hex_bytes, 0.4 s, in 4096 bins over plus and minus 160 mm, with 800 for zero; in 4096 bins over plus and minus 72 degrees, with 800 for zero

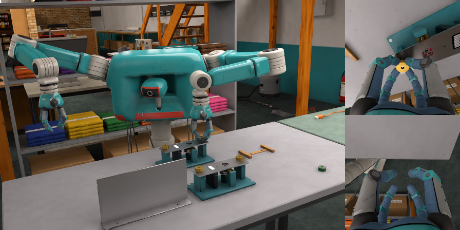R -440 357 1156, 1 100 0, -95 1 31, 34, tips 0 -24 123, 24 0 123, 0 24 123, -24 0 123. L 90 435 1199, 0 100 0, -70 0 -71, 19, tips 0 16 123, 16 0 122, 0 -17 123, -17 0 123. Camera 522, -1 28 96, 100 5 0

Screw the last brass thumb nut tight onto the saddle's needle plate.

800800800800800800BA98008008008008008008008008008008008008038028028047FDD8AF68800800800800800800800800800800800800
